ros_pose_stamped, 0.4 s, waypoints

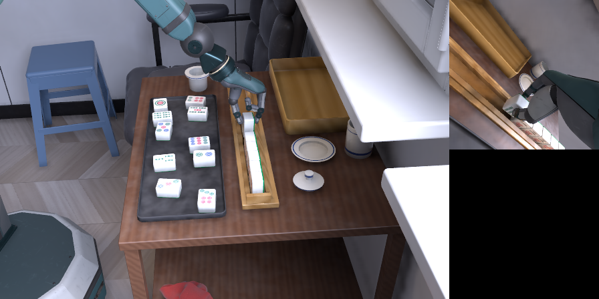R 762 91 86, 3 -11 -99, 97 26 0, 12, tips 15 27 124, 15 63 126, 7 44 66. Camera 930 -972 779, -17 79 -59, 98 19 -3
pose: {position: {x: 0.7620, y: 0.0911, z: 0.0864}, orientation: {x: 0.608, y: 0.792, z: -0.033, w: 0.043}}
gripper: {position: 0.0122}
thumb: {thumb_x: 0.0154, thumb_y: 0.0267, thumb_z: 0.1243}
index: {index_x: 0.0153, index_y: 0.0634, index_z: 0.1261}
middle: {middle_x: 0.0069, middle_y: 0.0443, middle_z: 0.0665}

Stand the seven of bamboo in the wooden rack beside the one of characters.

pose: {position: {x: 0.7654, y: 0.0843, z: 0.0607}, orientation: {x: 0.625, y: 0.779, z: -0.027, w: 0.033}}
gripper: {position: 0.0000}
thumb: {thumb_x: 0.0162, thumb_y: 0.0329, thumb_z: 0.1236}
index: {index_x: 0.0157, index_y: 0.0566, index_z: 0.1239}
middle: {middle_x: 0.0069, middle_y: 0.0445, middle_z: 0.0666}
